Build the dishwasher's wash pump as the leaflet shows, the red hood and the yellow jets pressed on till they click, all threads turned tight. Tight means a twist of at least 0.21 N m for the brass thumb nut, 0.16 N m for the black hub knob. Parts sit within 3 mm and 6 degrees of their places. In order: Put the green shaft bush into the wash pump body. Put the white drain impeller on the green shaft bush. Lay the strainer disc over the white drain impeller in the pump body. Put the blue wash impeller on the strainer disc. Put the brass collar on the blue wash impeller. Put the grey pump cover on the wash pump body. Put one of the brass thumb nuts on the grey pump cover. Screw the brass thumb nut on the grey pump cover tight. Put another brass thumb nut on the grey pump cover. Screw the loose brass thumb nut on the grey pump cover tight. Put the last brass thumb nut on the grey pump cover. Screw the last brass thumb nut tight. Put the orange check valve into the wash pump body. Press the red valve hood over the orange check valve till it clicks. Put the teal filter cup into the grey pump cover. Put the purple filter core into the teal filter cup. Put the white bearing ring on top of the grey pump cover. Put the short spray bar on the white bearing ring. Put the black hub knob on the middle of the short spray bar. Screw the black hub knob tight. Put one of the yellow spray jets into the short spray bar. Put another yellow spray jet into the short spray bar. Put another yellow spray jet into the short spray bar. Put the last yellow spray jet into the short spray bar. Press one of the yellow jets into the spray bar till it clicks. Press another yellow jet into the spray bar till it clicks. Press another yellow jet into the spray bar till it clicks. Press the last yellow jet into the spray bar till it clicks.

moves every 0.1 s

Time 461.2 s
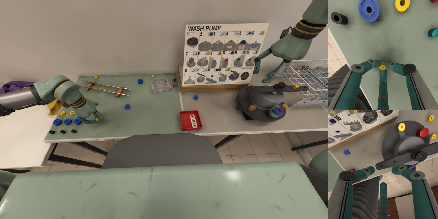C558 R607578345502600499566498425045t500470646i526516647m474515646e637529282 L412633323500600500465500594011t500513646i512493646m488493646e365557274

L516465508
L528466515500499500500
R500499499 L539469522500498500500
L548476527500497500500e528489550
L554481530500496500500
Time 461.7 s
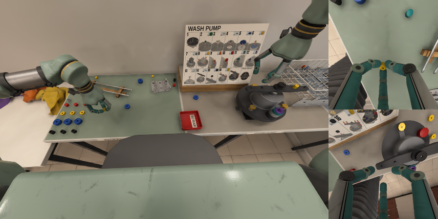C558 R607578345502600499566498425045t500470646i526516647m474515646e637529282 L428620332500600500463500593011t500513646i512493646m488493646e371552287

L557484532500496500500
L557486531500497500500
L551487528500497499500
L544489524
L532492518
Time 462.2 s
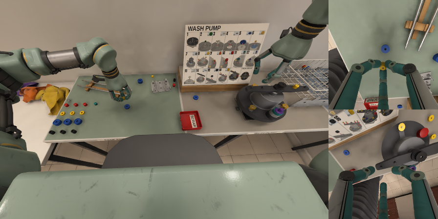C558 R607578345502600499566498425045t500470646i526516647m474515646e637529282 L450614345500600499458501591011t500513646i512493646m488493646e389549309

L522494512501499500500
L511496505
L504498501
hold
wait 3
L498499499
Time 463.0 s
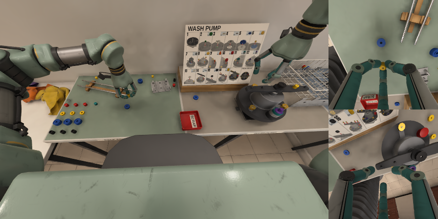C558 R607578345502600499566498425045t500470646i526516647m474515646e637529282 L456613348500600500457500590011t500513646i512493646m488493646e395549313

hold
hold
Li492504496
hold
hold
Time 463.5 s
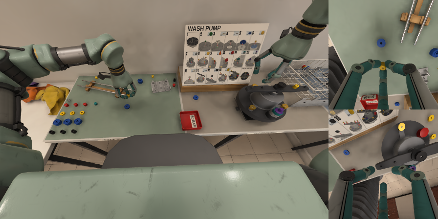C558 R607578345502600499566498425045t500470646i526516647m474515646e637529282 L456613348500600500457500591011t500513646i512493646m488493646e395549313

B500499497
B501497489
B502495477
B503492464
B504488453
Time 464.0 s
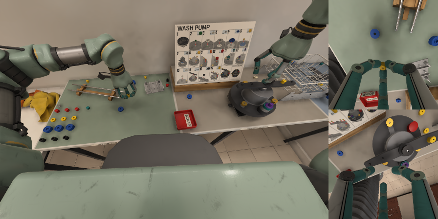C558 R607578345502600499566498425045t500470646i526516647m474515646e636529284 L456613348501600500457500591011t500513646i512493646m488493646e394549311

B504486443
B505484435
B505483429
B505481425
B505481423
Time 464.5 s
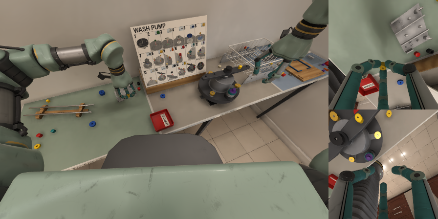C558 R607578344502600499566498425045t500470646i526516647m474515646e634529285 L456613348500600500457500591011t500513646i512493646m488493646e392549309

Lm508506496 B505481423
B505482425
B505483430
B505484436
B504486444
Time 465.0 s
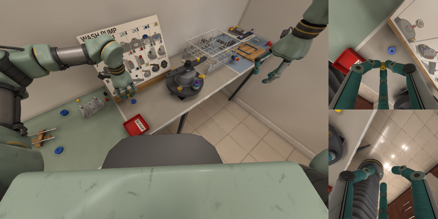C558 R607578344502600499566498425045t500470646i526516647m474515646e634529284 L456613348500600500458500591011t500513646i512493646m487493646e392549310

B503489454
B503492465
B502495477
Li493506496m510505495 B501497489
hold
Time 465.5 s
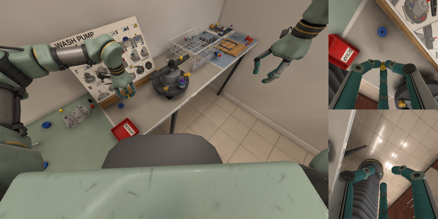C558 R606578344502600499566498425045t500470646i526516647m474515646e636529282 L455613348500600500457500591011t500513646i512493646m487493646e394549312

hold
hold
hold
L502487500
L505475502
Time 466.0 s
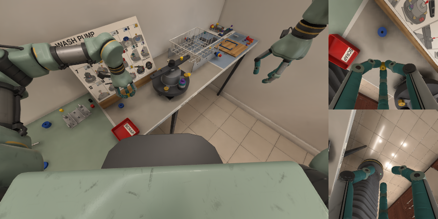C558 R607578345502600499566498425045t500470646i526516647m474515646e637529282 L456613348500600500457500590011t500513646i512493646m488493646e395548313

L515460508
L526453514
L540451522
L550454528
L557458532
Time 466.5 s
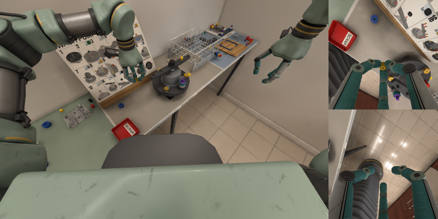C558 R607578345502600499566498425045t500470646i526516647m474515646e637529282 L470593356500600500458500591011t500513646i512493646m488493646e409536320

L559462533
L557468531
L552476528
L541493523
L530510517
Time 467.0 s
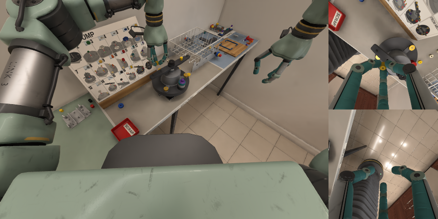C558 R607578344502600499566498425045t500470646i526516647m474515646e636529282 L495581370500600499458501591011t500513646i512493646m488493646e439527327

L516520510
L507520504
L500514501
L499508498500499500500
hold
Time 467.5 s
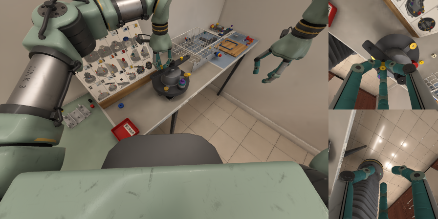C558 R607578344502600499566498425045t500470646i526516647m474515646e636529282 L500589373500600499457501590011t500513646i512493646m488493646e445532328

L499500498
Lt500493496i492504496
hold
hold
R498498499
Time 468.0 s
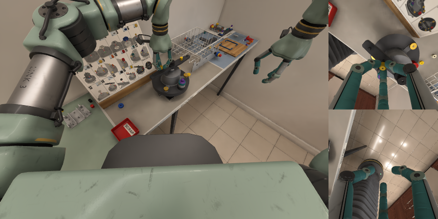C558 R607578344502600499566498425045t500470646i526516647m474515646e636529282 L500589373500600499457501590011t500512646i512493646m488493646e445532328

hold
L499498498
hold
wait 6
L498502499499500498500
L497506500498500496500
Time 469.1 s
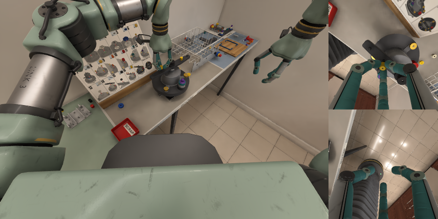C558 R607578344502600499566498425045t500470646i526516647m474515646e636529282 L500589373500600499457501590011t500512646i512493646m488493646e445533328

L496507500498500496500t500494497i493505496m510505494
L497505499
L499503498
L500502498
L499502498
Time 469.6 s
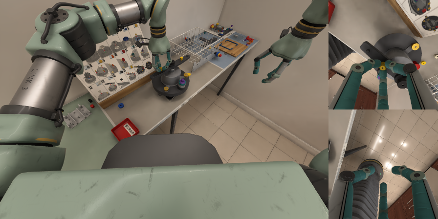C558 R607578344502600499566498425045t500470646i526516647m474515646e636529282 L499592374504600497457504590011t500513646i512493646m488493646e443535329

L499502498
L498503499
L498503499
hold
L499500498
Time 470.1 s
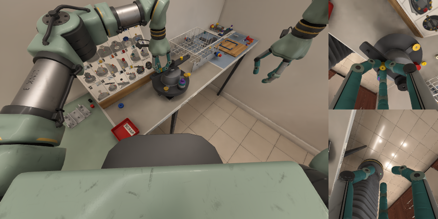C558 R607578344502600499566498425045t500470646i526516647m474515646e636529282 L499593374504600497457504590011t500513646i512493646m489493646e443536329

hold
hold
L499498498t500497499i495502498m504503498
Lt500499500i499500500m501500500
L499496498t500501500i501499500m499499500
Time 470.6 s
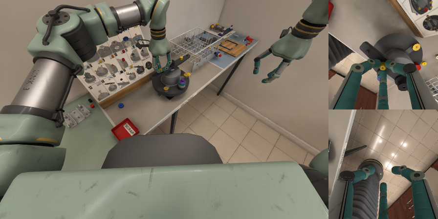C558 R607578344502600499566498425045t500470646i526516647m474515646e636529282 L499593374504600497457504590013t500514646i513493647m487492646e443536329

L498494498t500503500i503499500m498499500
L496485498t500504499i503498499m497498499
L491477497t500506500i504498500m496498500
L475475493m496498500
L457480488i503498501m497499501
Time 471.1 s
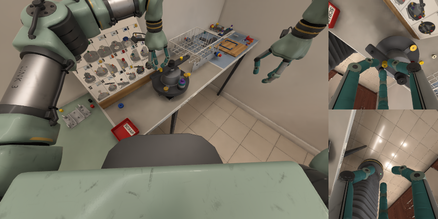C558 R607578344502600499566498425045t500470646i526516647m474515646e636529282 L496587373504600497457504590023t500520646i517490646m483490646e440532328

L440488485
L432494484t500501500i501499500
L433497484
L441498485
L456498488
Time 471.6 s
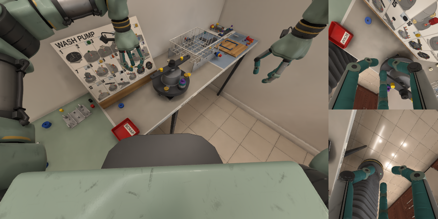C558 R607578345502600499566498425045t500470646i526516647m474515646e637529282 L466584366504600498457504590026t500521646i518489646m482490647e414529320

L470498492
L484499495
hold
hold
hold
hold
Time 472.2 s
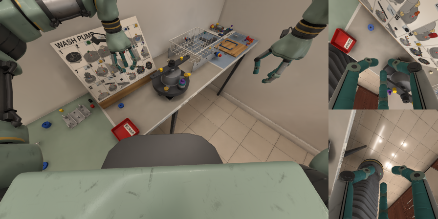C558 R607578345502600499566498425045t500470646i526516647m474515646e637529282 L460584365504600497457504590026t500521646i518489646m482490647e407529317

B498502501
B493510505
B485520510
B478531515
B472539519
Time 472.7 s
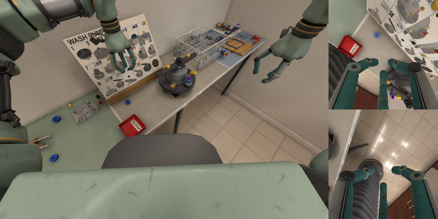C558 R605579344501600499566498425045t500470646i526516647m474515646e634529280 L459584364503600497457504590026t500521646i518489646m482490647e403529315

B467546523
B463549525
B461551526
B462550526
B465547524
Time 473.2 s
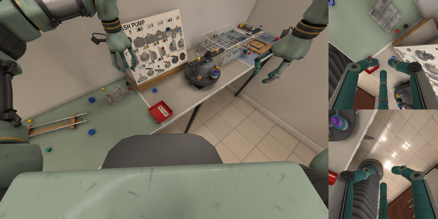C558 R607578344502600499566498425045t500470646i526516647m474515646e640529283 L460583365504600497457504590026t500521646i518489646m482490647e411529320

B469542521
B475535518
B482526514
B489515508
hold
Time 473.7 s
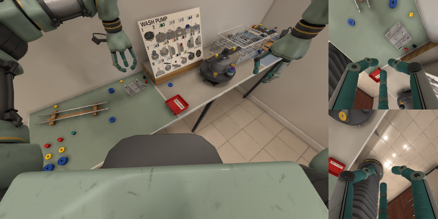C558 R608578345503600499566498425045t500470646i526516647m474515646e639529284 L461584366504600497457504590026t500521646i518489646m482490647e410530319

hold
hold
hold
hold
hold
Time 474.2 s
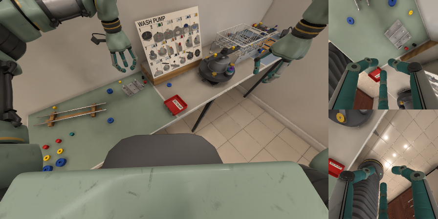C558 R607578344502600499566498425045t500470646i526516647m474515646e636529282 L460584365504600497457504590026t500521646i518489646m482490647e406529317

hold
hold
hold
hold
hold
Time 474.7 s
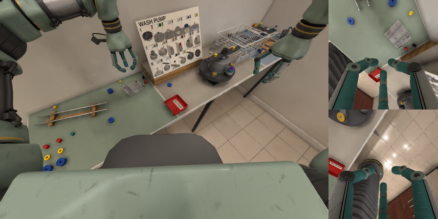C558 R607579345502600499566498425045t500470646i526516647m474515646e636529282 L460584365504600497457504590026t500521646i518489646m482490647e407529317

hold
L488502496500498500500m501500500
L477506493500495500500t500497499i495503498m505503498
L460512490500490499500t500498500i498501500m502501500
L447516487501486499500t500498500i497502499m503502499
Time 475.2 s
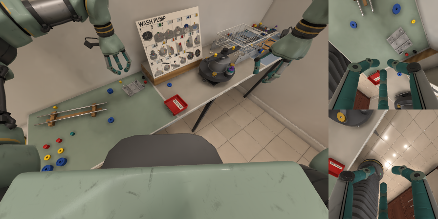C558 R607578345502600499566498425045t500470646i526516647m474515646e636529282 L453586363504600497452504587021t500519646i516491646m485491646e401531314

L437519485501482499500t500500501i501500501m499499501
L433520483501480499500t500498499i497502499m503502499
L432521483500478499500t500500501i501499501m499499501
L432522483500476500500i501499501
R500499499 L432521483500474500500t500501501
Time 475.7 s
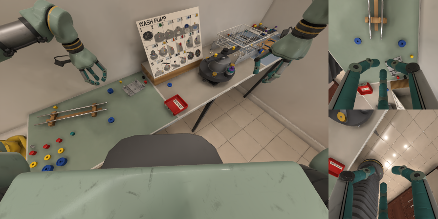C558 R607578345502600499566498425045t500470646i526516647m474515646e637529282 L420597356506600500423504564021t500519647i516491647m484491647e380539298

L432521483501473500500
L432521483501473500500
L433522483501473500500
L433521484501473500500
L433521484501474500500
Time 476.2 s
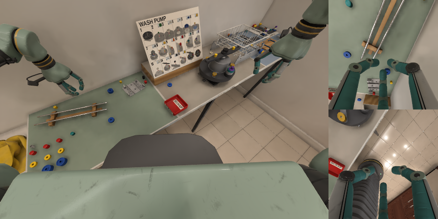C558 R607578345502600499566498425045t500470646i526516647m474515646e637529282 L389607349506600504403504526022t500519647i516490647m484491647e367547280

L433521483501474500500
L433521483501475500500
L433521483501477500500
L434520484501479501500
L439518485501482501500
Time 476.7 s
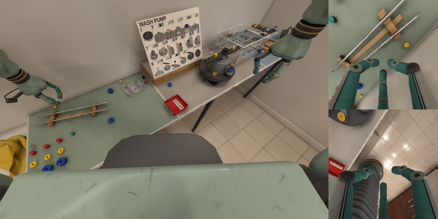C558 R607578345502600499566498425045t500470646i526516647m474515646e637529282 L358617342504600507401505489022t500519647i516490647m484491647e362552268

L448516487501485501500
L462511490501490501500
L476507493501494501500
L487502496
L493501497500498500500
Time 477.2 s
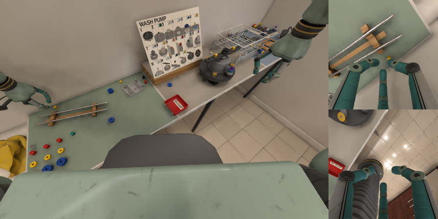C558 R607578345502600499566498425045t500470646i526516647m474515646e637529282 L343622339502600509403504476022t500519647i516490647m484491647e362554266

hold
hold
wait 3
L502498500
L503498500
hold
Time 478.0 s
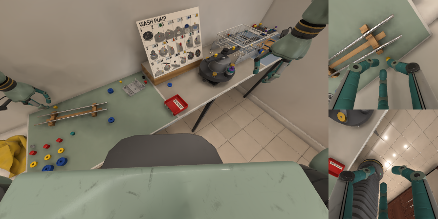C558 R607578345502600499566498425045t500470646i526516647m474515646e637529282 L343622339502600508403504475022t500519647i516490647m484491647e362554267

hold
hold
L498503504500501501500
L495508510500502501500
L494515514500503501500
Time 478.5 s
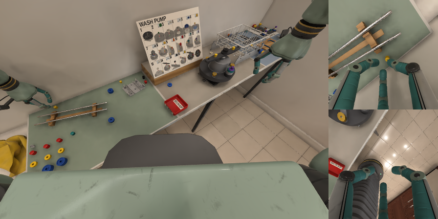C558 R607578345502600499566498425045t500470646i526516647m474515646e637529283 L342624342502600508403504477022t500519647i516490647m484491647e363555269

L495519514501504501500
L496523510501504501500
L497523506
L499520502500501501500
L501514500
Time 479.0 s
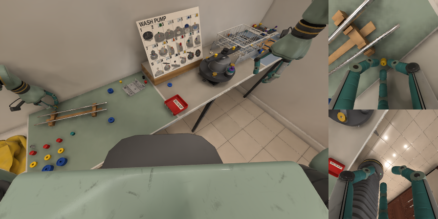C558 R607578345502600499566498425045t500470646i526516647m474515646e637529282 L341635346501600508402503481022t500519647i516490647m484491647e366560276

L501508499
L500503499
hold
L501499499
L501499499
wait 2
L501499498t500495500i496502500m504502500
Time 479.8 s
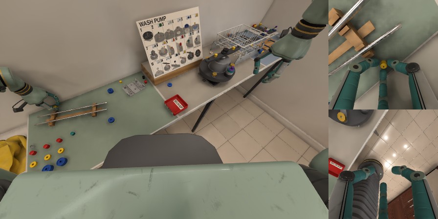C558 R607578345502600499566498425045t500470646i526516647m474515646e637529282 L340637346501600508402503481022t500519647i516490647m484491647e366561277

L500500498t500494500i495503500m504503500
Lt500494500m505503500
Lt500494500i495503500m505503500
Lt500497498i497502498m504502498
Lt500494496i493505495m508505495
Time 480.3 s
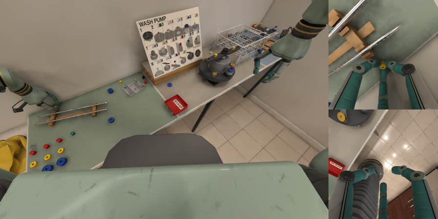C558 R607578345502600499566498425045t500470646i526516647m474515646e637529283 L340637346501600509402503481013t500513648i513492648m488493648e366561277

L501500499t500492495i490506493m511506493
L501497499m510506494
L502488498i491506495m509505495
L504478499
L512467499500501500500e496482495
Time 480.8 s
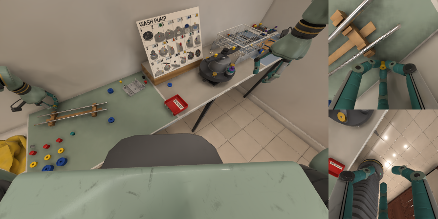C558 R607578345502600499566498425045t500470646i526516647m474515646e637529282 L341635345501600508402503481011t500513646i512493646m489493646e366559276

L524461501500503500500
L540462502500504500500
L553468503500506500500
L563476504500507500500
L568481504500508500500
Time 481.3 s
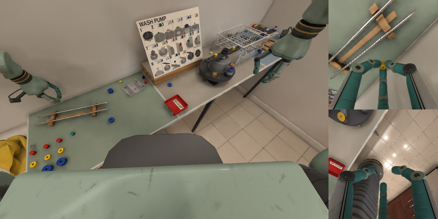C558 R607578345502600499566498425045t500470646i526516647m474515646e637529282 L359619347501600509401502488011t500513646i512493646m489493646e363552272

L571484505500508499500
L572485505500509499500
L571485505500510499500
L571485504500510500500
L571484504500510500500e516492531
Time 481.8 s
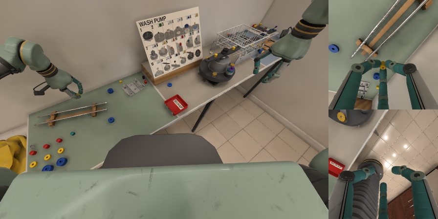C558 R607578345502600499566498425045t500470646i526516647m474515646e637529282 L392613350502600509400502503011t500513646i512493646m489493646e366550278

L571484505500510500500
L571484505500511499500
L571485505499510499500
L571485505500510499500
L570485505500509500500
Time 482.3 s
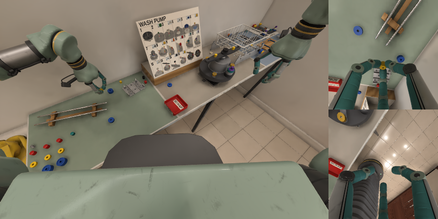C558 R607578345502600499566498425045t500470646i526516647m474515646e637529282 L425606352504600508402502519011t500513646i512493646m489493646e376547294

L570485504500509500500
L569485504500508500500
L564486504500507499500
L556488504500505499500
L541490502500504499500
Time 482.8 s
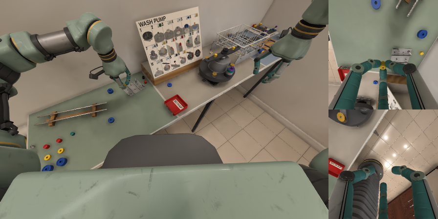C558 R607579345502600499566498425045t500470646i526516647m474515646e637529282 L455600354505600507405502530011t500513646i512493646m489493646e393544312

L528493501
L514496500
hold
Li491505496
hold
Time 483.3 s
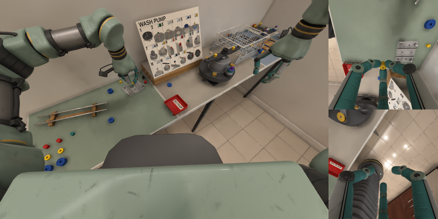C558 R607578345502600499566498425045t500470646i526516647m474515646e637529282 L463599355505600507405503532011t500513646i512493646m489493646e399543315

hold
hold
hold
L498499498
L497499498
hold
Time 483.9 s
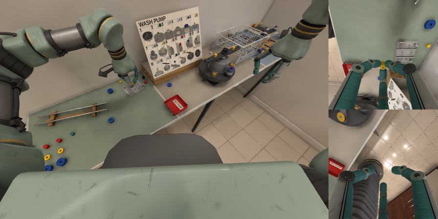C558 R607579345502600499566498425045t500470646i526516647m474515646e637529282 L463599355505600507405503532011t500513646i512493646m489493646e399543315

L498499499
hold
hold
B501498500
B505492500
B511482500
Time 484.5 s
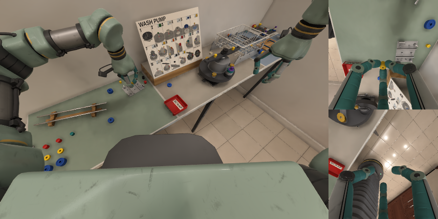C558 R607578345502600499566498425045t500470646i526516647m474515646e638529283 L463599355506600507405503532011t500513646i512493646m489493646e400543316

B517471500
B522462500
B526455500
B530449500
B532446500
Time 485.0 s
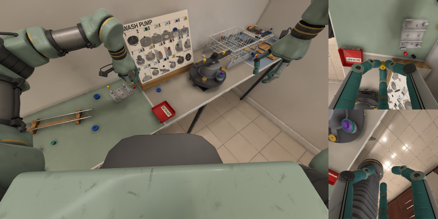C558 R607579345502600499566498425045t500470646i526516647m474515646e637529282 L463599355505600507405503532011t500513646i512493646m489493646e399543316

B533444500
B533444500
B532446500
B530450500
B526455499
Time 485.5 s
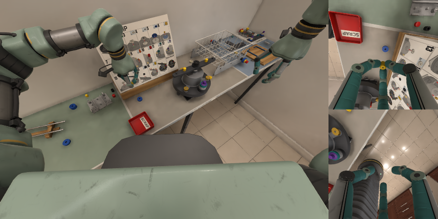C558 R607579344502600499566498425045t500470646i526516647m474515646e636529282 L462599355505600507405503532011t500513646i512493646m489493646e398543315

B522462500
B517471500
B511481500
B505492500
hold
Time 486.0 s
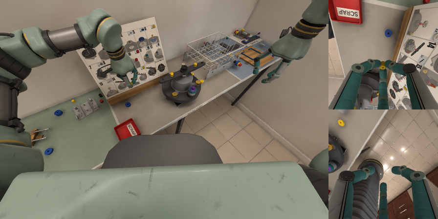C558 R606579344502600499566498425045t500470646i526516647m474515646e635529281 L461599354505600507405503532011t500513646i512493646m489493646e396543313

hold
hold
hold
hold
hold
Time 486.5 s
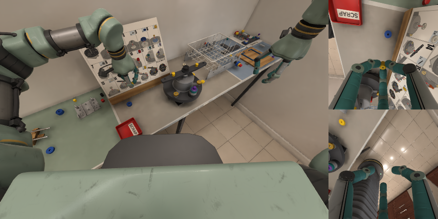C558 R607579345502600499566498425045t500470646i526516647m474515646e637529282 L463599355505600507405503532011t500513646i512493646m489493646e399543315

hold
hold
hold
hold
hold
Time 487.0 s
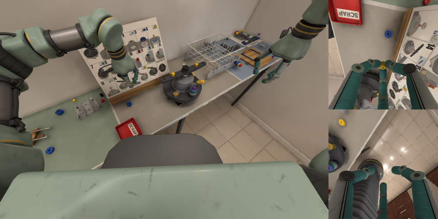C558 R607578345502600499566498425045t500470646i526516647m474515646e637529282 L463599355505600507405503532011t500513646i512493646m489493646e399543315

L508495500
L518490500
L534483501t501493497i490506495
L547478502
L557474503
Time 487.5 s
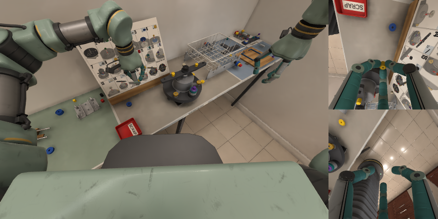C558 R607578345502600499566498425045t500470646i526516647m474515646e637529282 L471595356505600507405503532011t500513646i512493646m489493646e408540320

L561472504
L558473503
L551477502
L539489501
L528501501
